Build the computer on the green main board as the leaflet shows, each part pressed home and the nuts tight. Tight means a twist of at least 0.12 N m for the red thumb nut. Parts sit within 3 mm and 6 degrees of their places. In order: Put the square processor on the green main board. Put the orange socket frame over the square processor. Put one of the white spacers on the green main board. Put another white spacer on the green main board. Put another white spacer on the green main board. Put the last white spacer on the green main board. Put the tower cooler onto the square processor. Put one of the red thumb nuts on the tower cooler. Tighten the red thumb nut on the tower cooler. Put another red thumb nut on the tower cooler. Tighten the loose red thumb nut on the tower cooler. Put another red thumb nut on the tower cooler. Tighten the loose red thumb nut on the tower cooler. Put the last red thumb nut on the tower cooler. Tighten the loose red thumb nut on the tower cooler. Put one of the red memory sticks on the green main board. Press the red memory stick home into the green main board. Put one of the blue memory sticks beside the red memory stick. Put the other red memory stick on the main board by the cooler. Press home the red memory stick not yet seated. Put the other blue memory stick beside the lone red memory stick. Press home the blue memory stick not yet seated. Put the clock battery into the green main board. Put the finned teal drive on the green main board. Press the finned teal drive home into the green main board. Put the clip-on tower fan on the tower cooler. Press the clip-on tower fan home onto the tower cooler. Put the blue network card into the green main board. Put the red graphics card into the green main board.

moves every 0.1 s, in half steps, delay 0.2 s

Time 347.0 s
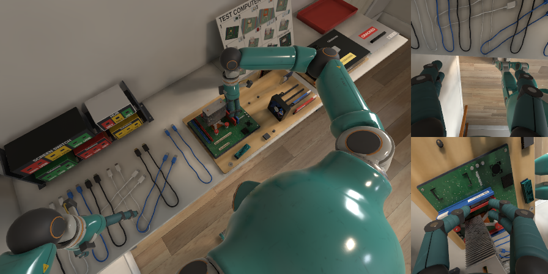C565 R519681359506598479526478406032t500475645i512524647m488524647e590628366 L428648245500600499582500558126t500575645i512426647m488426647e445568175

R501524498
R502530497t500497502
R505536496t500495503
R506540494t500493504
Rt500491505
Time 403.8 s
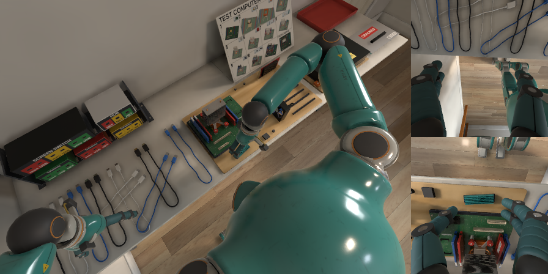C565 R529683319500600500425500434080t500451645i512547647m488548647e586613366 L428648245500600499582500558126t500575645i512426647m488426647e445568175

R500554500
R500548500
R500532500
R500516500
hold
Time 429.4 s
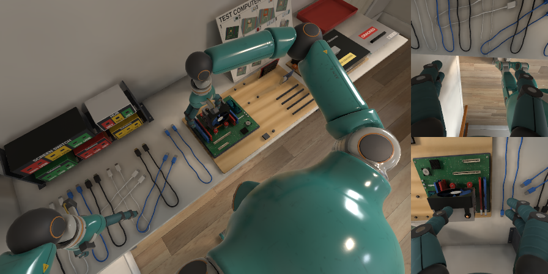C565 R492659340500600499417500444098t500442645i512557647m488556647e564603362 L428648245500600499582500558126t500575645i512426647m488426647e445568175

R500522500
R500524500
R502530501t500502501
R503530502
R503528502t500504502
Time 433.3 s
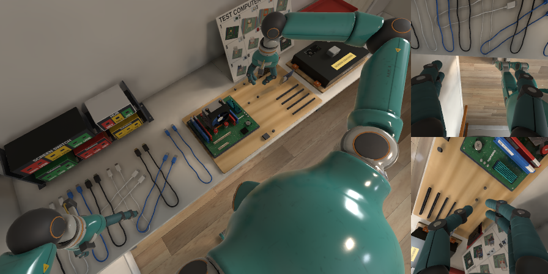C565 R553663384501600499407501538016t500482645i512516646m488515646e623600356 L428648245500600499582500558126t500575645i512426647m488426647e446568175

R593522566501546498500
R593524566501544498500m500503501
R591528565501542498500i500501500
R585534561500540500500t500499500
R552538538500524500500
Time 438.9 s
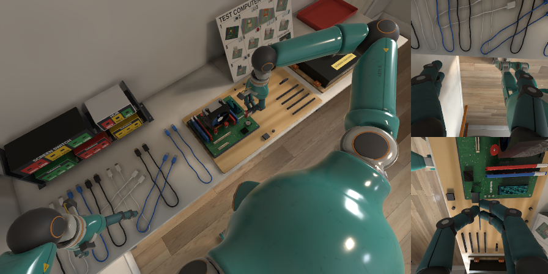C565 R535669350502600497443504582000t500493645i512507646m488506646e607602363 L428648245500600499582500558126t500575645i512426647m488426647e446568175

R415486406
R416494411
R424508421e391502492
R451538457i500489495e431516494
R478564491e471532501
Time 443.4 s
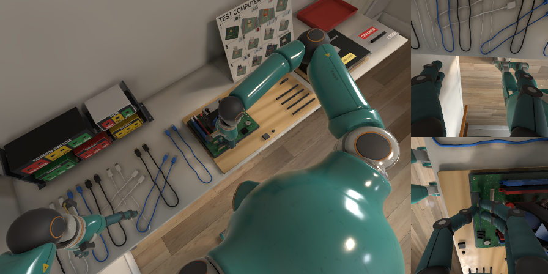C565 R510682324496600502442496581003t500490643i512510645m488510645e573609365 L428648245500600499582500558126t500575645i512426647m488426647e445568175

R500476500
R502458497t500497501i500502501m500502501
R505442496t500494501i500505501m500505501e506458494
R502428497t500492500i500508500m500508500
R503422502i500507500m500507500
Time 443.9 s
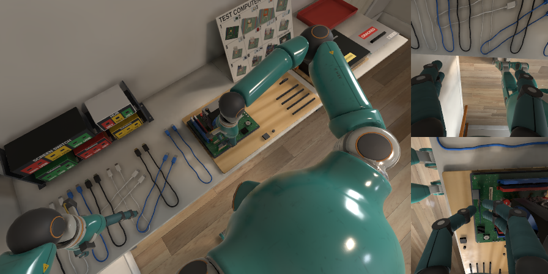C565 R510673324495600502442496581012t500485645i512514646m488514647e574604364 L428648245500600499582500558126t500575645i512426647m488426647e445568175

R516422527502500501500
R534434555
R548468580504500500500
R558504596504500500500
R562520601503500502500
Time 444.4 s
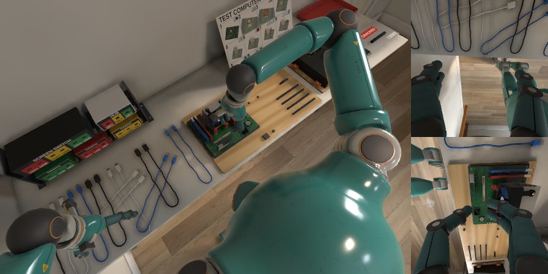C565 R517656334494600504442494581025t500478645i512521646m488521647e588595363 L428648245500600499582500558126t500575645i512426647m488426647e446568175

R561520602505502503500
R561520602506502502500e586508484
R562520601506500502500e575504479
R562520601506500502500e568504479
R562520603506500502500e559506478
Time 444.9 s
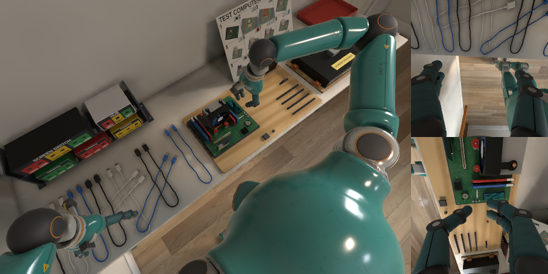C565 R533661362492599508443489581026t500478645i512521646m488521647e612599360 L428648245500600499582500558126t500575645i512426647m488426647e446568175

R561520602505500503500e548506481
R560522600505500503500
R560518600
R562522601504502500500
R561518602506502502500
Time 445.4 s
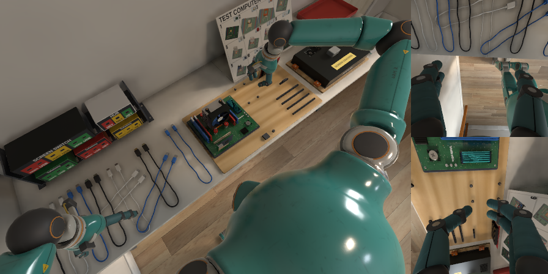C565 R550667389490599511443485581026t500478645i512521646m488521647e625601355 L428648245500600499582500558126t500575645i512426647m488426647e445568175

R562518601506500502500
R562518601505500503500
R556520595505500503500
R537524561506500502500e492508509
R516528527
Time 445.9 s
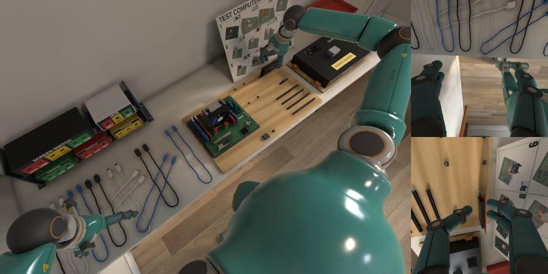C565 R566672417487598515444480581026t500478645i512521646m488521647e626605356 L428648245500600499582500558126t500575645i512426647m488426647e445568175

R503516507
hold
hold
hold
hold
hold
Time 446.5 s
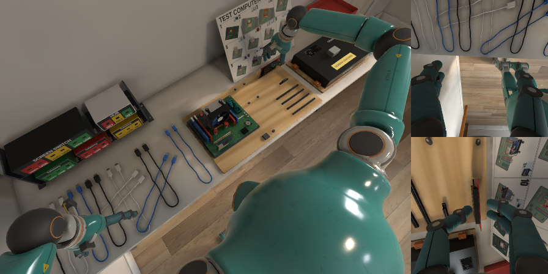C565 R568676420487598518444478580026t500478645i512521646m488521647e626605356 L428648245500600499582500558126t500575645i512426647m488426647e446568175

hold
R499516502
R499532502
R499536502498500499500
R499526502
R500518500
R501508498
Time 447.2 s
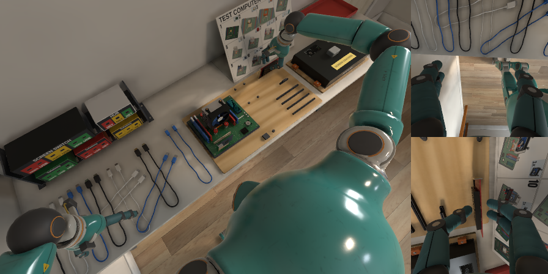C565 R568682421488598517444479580026t500478645i512521646m488521647e624608357 L428648245500600499582500558126t500575645i512426647m488426647e446568175

hold
R500500500
Rt500504500i500496500m500496500
Ri500495500m500495500
Rt500504500m500495500
Rt500504500i500495500m500495500
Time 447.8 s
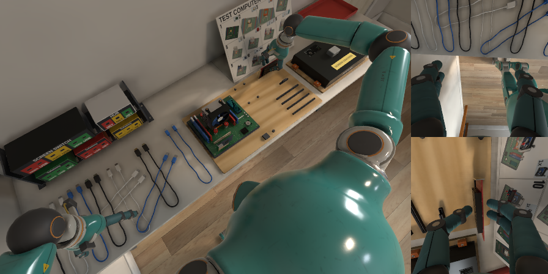C565 R568683421488598517444479580022t500480645i512519646m488519647e624608357 L428648245500600499582500558126t500575645i512426647m488426647e446568175

Rt500504500i500495500m500495500
Rt500504500i500495500m500495500
Rt500504500i500495500m500495500
Rt500499500i500498500m500499500
Rt500507497i500495498m500494498
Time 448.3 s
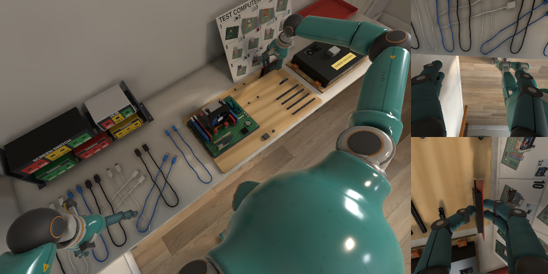C565 R568683421488598517444479580011t500485646i512513647m488513647e624608357 L428648245500600499582500558126t500575645i512426647m488426647e446568175

R500502500t500515493i500489495m500488495
Rt500522489i500484492m500484492
Rt500520490i500485493
Ri500485493
Rm500484493
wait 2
R500496500
R500492500
R500484500
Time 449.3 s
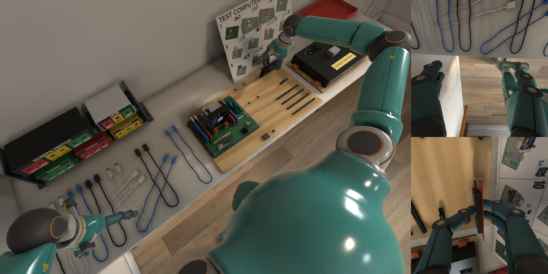C565 R568683421488598517444479580007t500487644i512511646m488511646e624608357 L428648245500600499582500558126t500575645i512426647m488426647e446568175

R500476500
R500450500
R498424496
R483408475
R468412449
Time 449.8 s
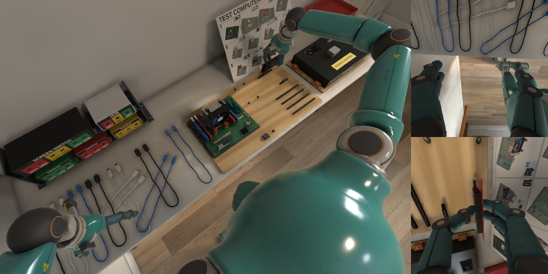C565 R568672420487598517444479580007t500487645i512511646m488511646e626605356 L428648245500600499582500558126t500575645i512426647m488426647e446568175

R449432423e508470488
R440456405498500499500e503476492
R434470399e494482498
R433474396
R433472396
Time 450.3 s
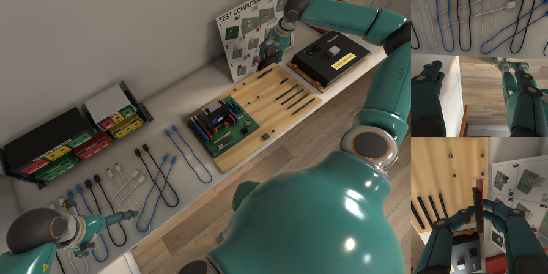C565 R554656400488598517444479580007t500487645i512511646m488511646e627598354 L428648245501600499582500558126t500575645i512426647m488426647e445568176

R433472396
R433470396498502499500
R433470396
R432472398e438480520
R432470398e427474518
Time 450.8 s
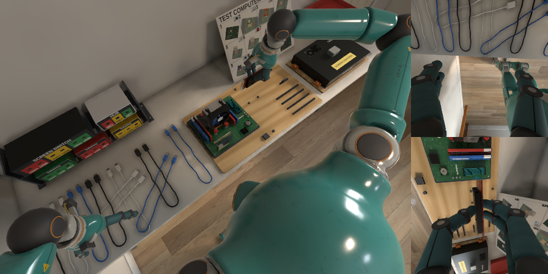C565 R537648371489598517445480581007t500487645i512511646m488511646e618596357 L428648245500600499582500558126t500575645i512426647m488426647e445568175

R433470396e419472515
R435472397
R433472396
R436482400
R449526420
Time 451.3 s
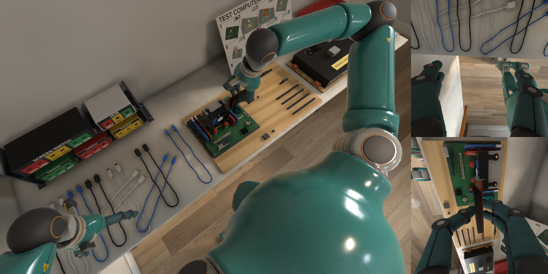C565 R519641343489598516445480581007t500487645i512511646m488511646e595588361 L428648245500600499582500558126t500575645i512426647m488426647e445568175

R465574447
R483606475497500501500e462540511
R493614496
R497604505
R496584507
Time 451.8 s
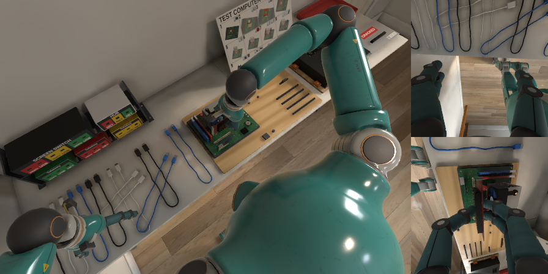C565 R510660331490598516445481581007t500487645i512511646m488511646e579595363 L428648245500600499582500558126t500575645i512426647m488426647e446569176

R496556507
R497530505
R499510502
hold
hold
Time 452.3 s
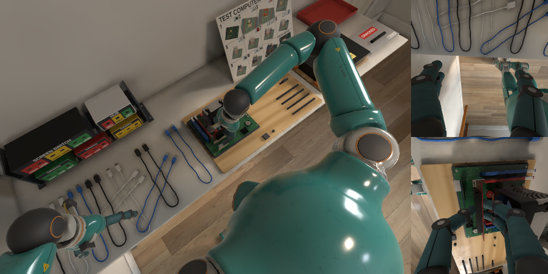C565 R510674332489598515445481581007t500487645i512511646m488511646e577603365 L428648245500600499582500558126t500575645i512426647m488426647e446568175

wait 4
R500502500
R500506500498500499500
R500510500498498496500
R502512501498498496500
R502512501497500498500
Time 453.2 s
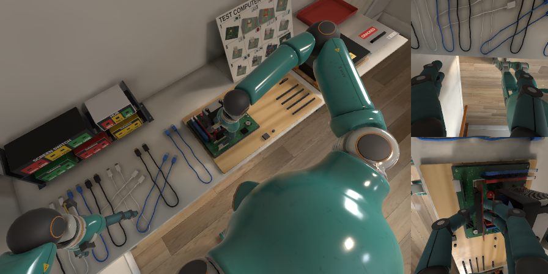C565 R510675332490598514444482581007t500487645i512511646m488511646e577604365 L428648245500600499582500558126t500575645i512426647m488426647e446568175

R500508500497500498500
R500506500
R500506500
R500506500
R500508500
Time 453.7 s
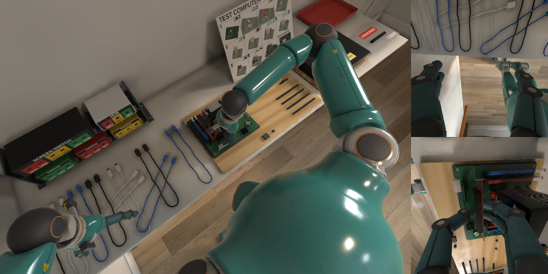C565 R510677332492599513444485581007t500487645i512511646m488511646e576606365 L428648245500600499582500558126t500575645i512426647m488426647e446568175

R500510500
R500508500
R500504500
hold
hold
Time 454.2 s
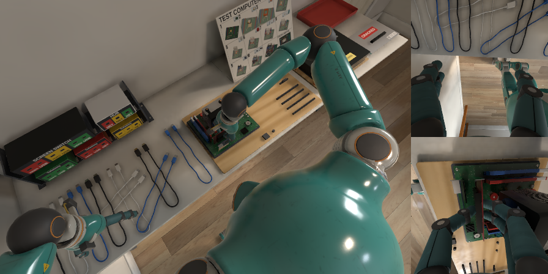C565 R510679332491599513444485581007t500487644i512511646m488511646e576607365 L428648245500600499582500558126t500575645i512426647m488426647e446568175

R500506500t500528484i500477489m500476488
R500510500t500535477i500472484m500470483
R500516500t500535476i500471483m500470482
R500520500
R500526500i500471484
R500530500
hold
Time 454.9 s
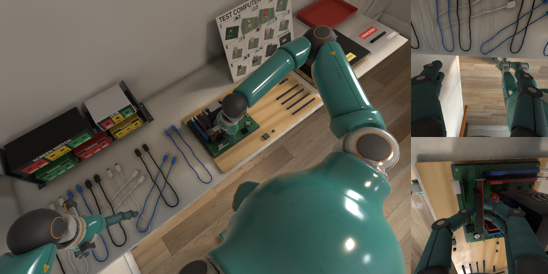C565 R510680332491599513444484581006t500488643i512511645m488511646e576608365 L428648245500600499582500558126t500575645i512426647m488426647e446568176

hold
R499528502m500470484
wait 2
R499512502
R499500502t500527485i500477489m500477489
R499498502t500510496i500492497m500492497
R500498500t500500499i500501500m500501500
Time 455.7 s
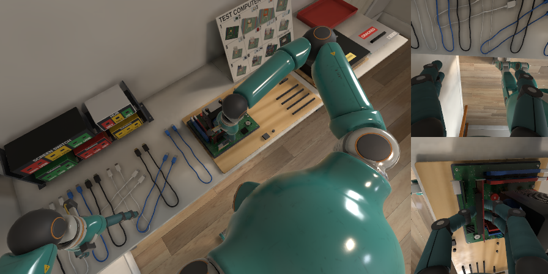C565 R510680332491599513444484581006t500488643i512511645m488511646e576608365 L428648245500600499582500558126t500575645i512426647m488426647e446569176

R500488500t500500499e504484498
R500476500
R501456498
R506446494500498500500t500497500i500504500m500504500
R512446496499482497500t500485502i500515501m500515501
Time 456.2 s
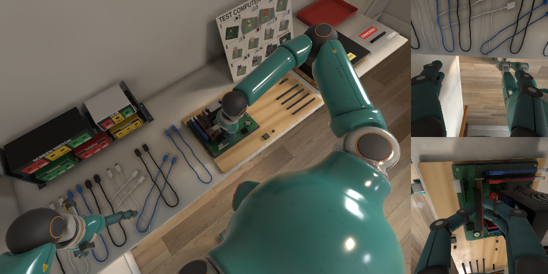C565 R510676332491599513444485581009t500486643i512513646m488512646e577604365 L428648245500600499582500558126t500575645i512426647m488426647e445568175

R518456497499462494500t500476502i500523501m500523501
R530466498498438492500i500521501m500521501
R538472496498418492500t500487501m500514500
R540476497498410489500
R542476498498408489500e543488496
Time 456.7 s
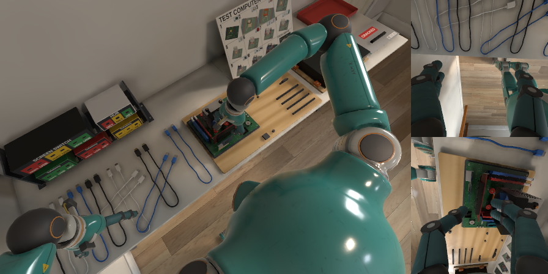C565 R515664331491599509419488557052t500465645i512534647m488534647e586598364 L428648245500600499582500558126t500575645i512426647m488426647e445568175

R542476498498410489500
R543474496498410489500
R541474495499408490500
R537480497499414490500
R524498499498442492500
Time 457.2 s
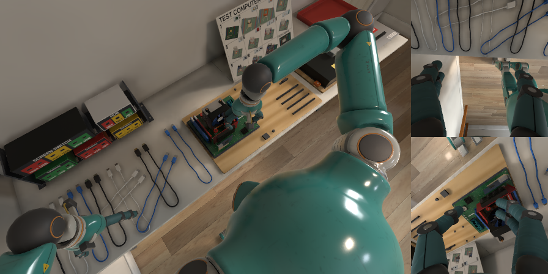C565 R527656330496600501403496476059t500462646i512537647m488538647e596596363 L428648245500600499582500558126t500575645i512426647m488426647e446568175

R511514498499472494500
R503512499
hold
R500502500
hold
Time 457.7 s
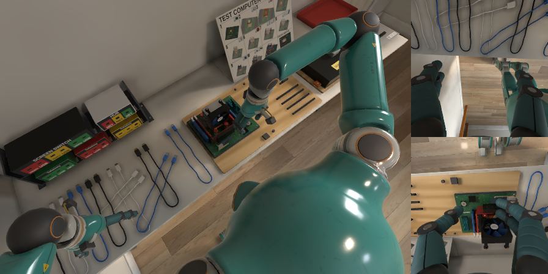C565 R531657329500600500418500443059t500462646i512537647m488538647e598598363 L428648245500600499582500558126t500575645i512426647m488426647e446568175

hold
hold
hold
hold
hold
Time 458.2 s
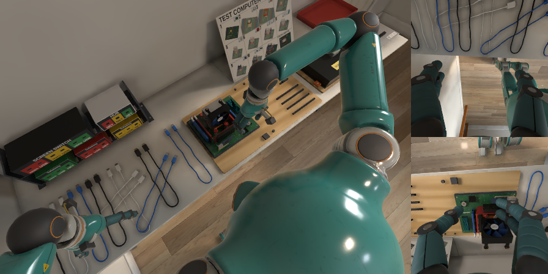C565 R531657329501600500418500443059t500462646i512537647m488538647e598598363 L428648245500600499582500558126t500575645i512426647m488426647e446568175

hold
hold
hold
hold
hold
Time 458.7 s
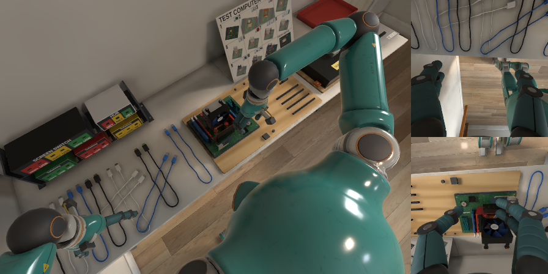C565 R531657329501600500418500443059t500462646i512537647m488538647e598598363 L428648245500600499582500558126t500575645i512426647m488426647e446568175

done
